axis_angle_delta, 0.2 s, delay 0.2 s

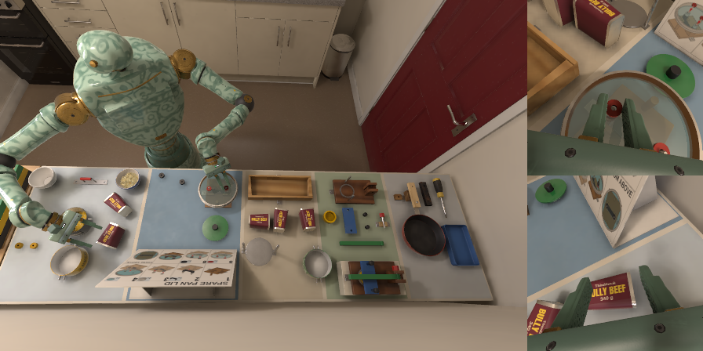R 519 -401 141, 54 45 -71, 65 -76 1, 60. L 587 132 86, 75 -4 -66, -6 -100 0, 20. Base. Camera 1009 -11 1139, -32 27 -91, 55 83 5

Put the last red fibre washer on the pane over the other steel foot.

left position: -0.1 0.0 -1.1; gripper: 1.6
base: 0.0 0.0 0.0
